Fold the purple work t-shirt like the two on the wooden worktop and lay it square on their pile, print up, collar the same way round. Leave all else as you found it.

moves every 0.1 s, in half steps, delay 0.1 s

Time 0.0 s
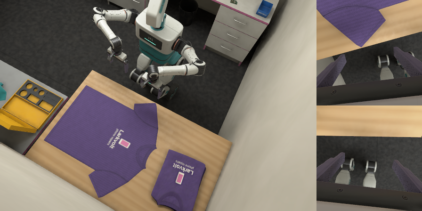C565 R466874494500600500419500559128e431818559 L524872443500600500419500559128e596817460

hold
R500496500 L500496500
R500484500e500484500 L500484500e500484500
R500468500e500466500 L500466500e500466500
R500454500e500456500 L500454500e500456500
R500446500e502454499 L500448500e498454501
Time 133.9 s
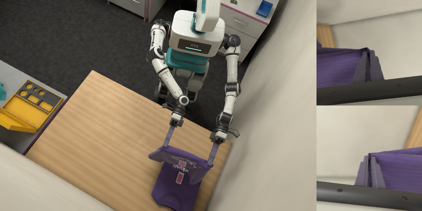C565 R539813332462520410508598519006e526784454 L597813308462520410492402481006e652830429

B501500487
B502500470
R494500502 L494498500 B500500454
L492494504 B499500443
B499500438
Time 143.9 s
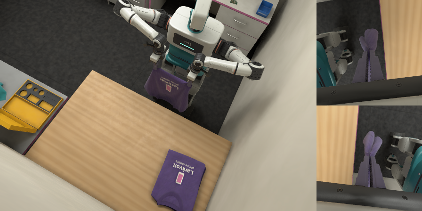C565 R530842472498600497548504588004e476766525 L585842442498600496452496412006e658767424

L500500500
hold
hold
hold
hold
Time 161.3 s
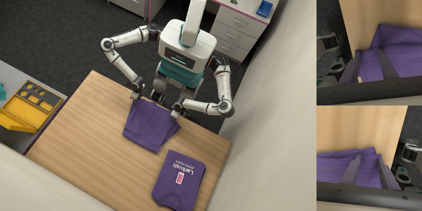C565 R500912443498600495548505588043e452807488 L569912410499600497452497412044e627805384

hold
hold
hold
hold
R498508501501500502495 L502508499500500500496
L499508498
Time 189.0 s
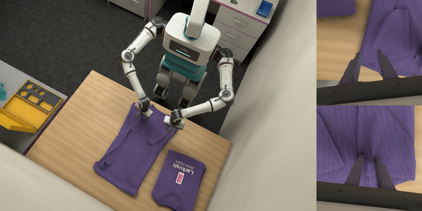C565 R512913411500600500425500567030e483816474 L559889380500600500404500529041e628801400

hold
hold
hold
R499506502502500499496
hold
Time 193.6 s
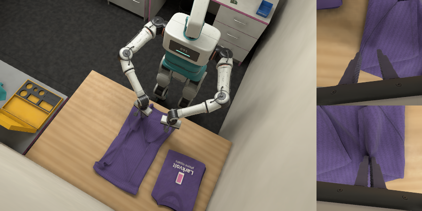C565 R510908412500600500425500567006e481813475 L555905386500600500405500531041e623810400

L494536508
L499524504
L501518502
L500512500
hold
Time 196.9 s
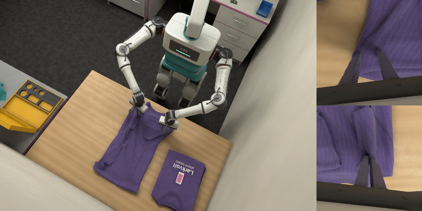C565 R502902415501600499425501566006e474810481 L554913388499600500405499532041e621814401

R480490509
R483494507
hold
hold
hold
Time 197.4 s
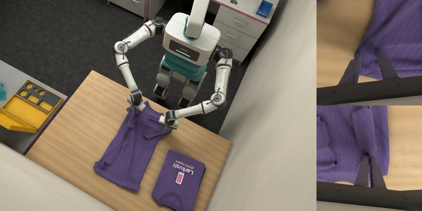C565 R500900416501600499425502566006e473809483 L553913388499600500405499532041e621814401

R492500502
hold
R494500502
R499506498
R505512497 L508506498
R509518496 L511506495
R514520492 L515506494
R520524491 L518506491
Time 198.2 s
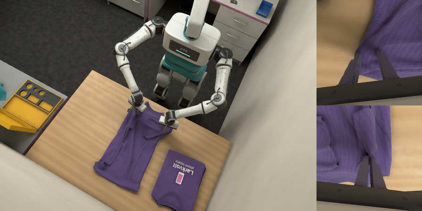C565 R502903415501600499425501567006e475811480 L554913388499600500405499532041e622814401

R522526490 L522506488
R524524490 L524506488
R524522488 L524506490
R522522490 L526506487
R520520491 L526506487
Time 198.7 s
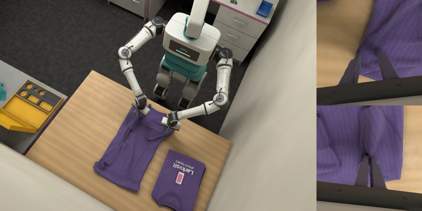C565 R508909412500600500425500567006e480815476 L558913385499600500405499532041e626813400

R518516491 L524506488
R515514494 L522506490
R509510496 L516506492
R504508499 L511506495
hold
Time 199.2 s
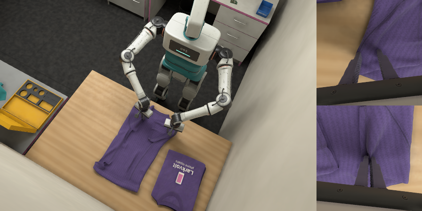C565 R512912411500600500426500567006e483817474 L563913383499600500405499532041e629813400

R500506500
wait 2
R502506499500500500508 L508506498
R502506499500500500514 L509506496
R503506497 L513506495
R503506497502500499513 L515506494
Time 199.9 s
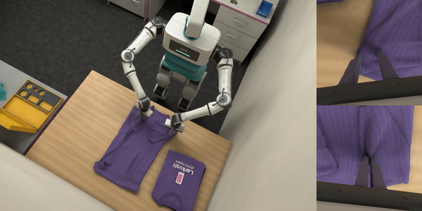C565 R512912410500600499426500567013e483817474 L563913383499600500405499532041e629813400

R505506497 L515506494
R505506497500500500506 L514506492
R507506496 L516506492
R507506496500498500506 L516506492
R507506494 L516506492
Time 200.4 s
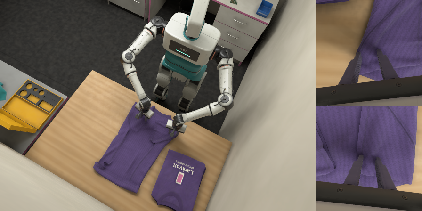C565 R513913409500600500426500567032e484817473 L566913381499600500405499532041e632813399

R505506495500500500506 L518506491
R507506494 L520506491
R509506494 L520506491
R507506496 L520506491
R505506497 L518506491
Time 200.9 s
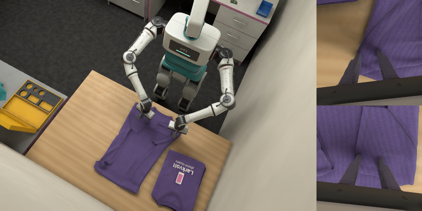C565 R515913408499600499425500567043e486817471 L570913379499600500405499532041e635813399

hold
R502506499
hold
hold
R502504499
R502504499502500499496 L504508499
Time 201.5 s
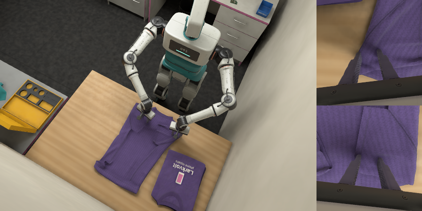C565 R515913407499600499425500567043e487817471 L571913378499600500405499532041e636813399

R501504502
hold
hold
hold
hold
R498504501500500500496
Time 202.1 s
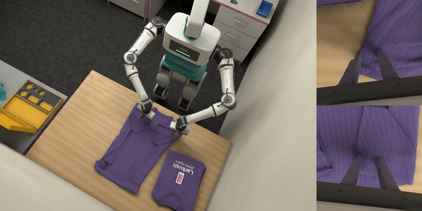C565 R516912407500600500425500567039e487818471 L571913378499600500405499532041e636813399

hold
R497504503500500500496
R495504503
R495504505502500499496
R495504505
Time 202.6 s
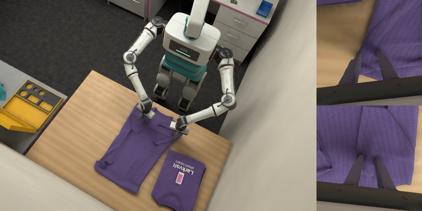C565 R515912408500600499425500567028e486817471 L571913378499600500405499532041e636813399

R495504505502500499495
R493504506
R495504503500500500496
R495504503
R495504503501500502496
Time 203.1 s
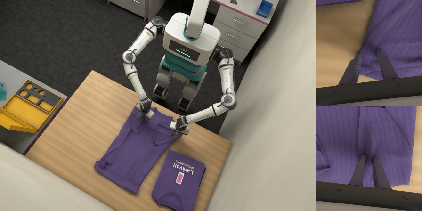C565 R514912409500600499425501567019e485817472 L571913378499600500405499532041e636813399

R493504504e498496501
R493504506502500499496e498494501
R493504506
R493504504500500500496
R493504506
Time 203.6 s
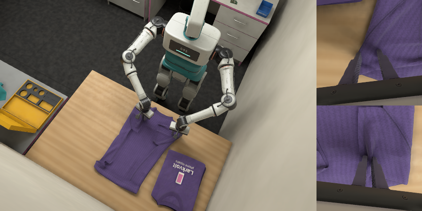C565 R514913409500600500425501567007e485816473 L571913378499600500405499532041e636813399

R491504506
R491504506
R491504506
R491504504
hold
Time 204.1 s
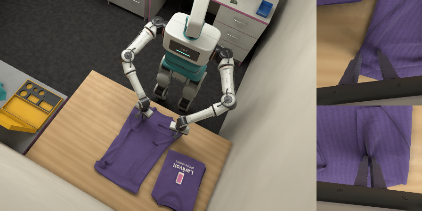C565 R513912410501600499425501567007e483816474 L571913378499600500405499532041e636813399

R495504503502500501500
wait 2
R494504502497500497500
R496504501491500490500
R496502501488500487500
R496502501489500488508
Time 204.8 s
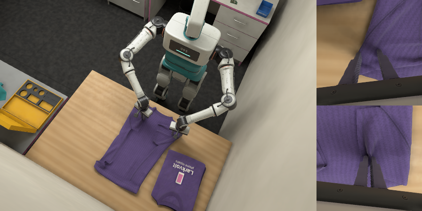C565 R513912410506600495426508566007e479816478 L571913378499600500405499532041e636813399

R498502501492500492500
R499502498497500495500
L506506498
R501504498 L507506496
L511506495
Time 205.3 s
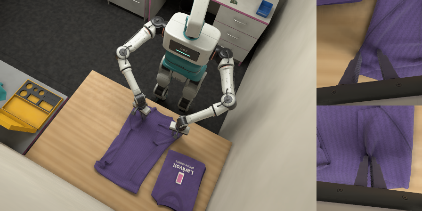C565 R513912410512599490426516566007e476817480 L571913378499600500405499532041e636813399

L513506495
L513506495
L513506495
hold
hold
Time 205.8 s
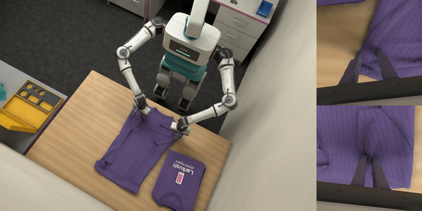C565 R513912410512599489426516566015e476817480 L573913377499600500405499532041e637813399

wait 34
R498504501500500500495
R498502501
R497500503500500500492
R497500503500500500495
R496500501
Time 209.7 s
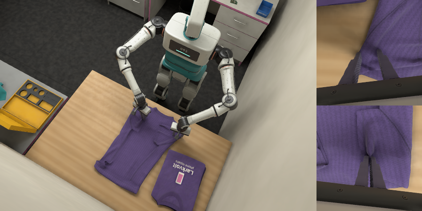C565 R513912410512599489426516566004e476817480 L573913377499600500405499532041e638813399

R496500501
hold
hold
R500500500
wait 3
R499494502
R495484503
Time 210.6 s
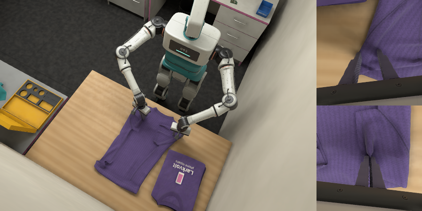C565 R512912410512599489426516566004e475817481 L573913377499600500405499532041e638813399

R489472505
R485466506
R491478504
R496492501
hold
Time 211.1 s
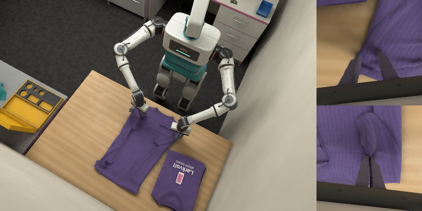C565 R510905412512599489426516566004e472813484 L573913377499600500405499532041e638813399

hold
hold
R498496501 L504496501499490498500
R495488503499500498500 L502488501499480498500
R491484504497500497500 L497482503500476500500
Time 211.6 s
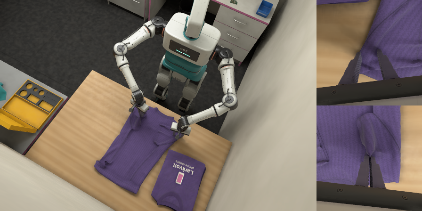C565 R509904412512599489426516566004e472813484 L573912377500600500404500527041e638812399

R489482507497500497500 L491480504500474500490e491482498
R487482507497500497500 L489482505500472500500
R486480508497500497500 L487484507500470500493
R483480507497500497500 L485484512502468499500
R484480508497500497500 L481486515502466499500
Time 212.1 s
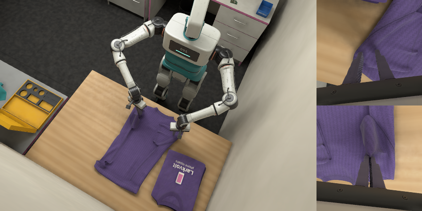C565 R506899414515598486427521565004e468811489 L571907379500600500400500500031e637809399

R482480509497500495500 L477488514500464500500
R480482509497500495500 L474488517500464500500
R478484510497500495500 L474488519500464500500
R478486510495500495500 L474490519500464500500
R478488512495500495500e483492529 L475494517500464500500
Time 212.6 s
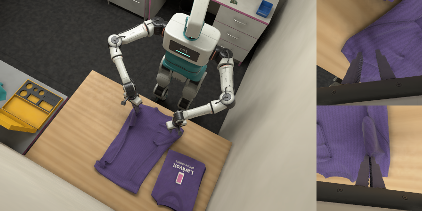C565 R499894417520596482428527564004e463810498 L563904384500600500407500463034e631807399

R476490512497500495500 L475496517500466500500
R474492511497500495500 L477500516500466500500
R474496511494500493500 L477502516500466500500
R476496512494500493500 L477500516500468500500
R475496515497500495500 L477500516500468500500
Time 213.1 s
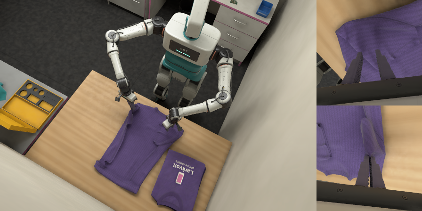C565 R493892420525594478430533563004e459809504 L558903388500600500422500438034e626806400

R474496513497500495500 L477500514500468500500
R476498510497500495500 L479502514500468500500
R476498510497500497500 L479502514501468502500
R478498510497500497500 L479502514501470502500
R480498509497500497500 L477502514500472500500
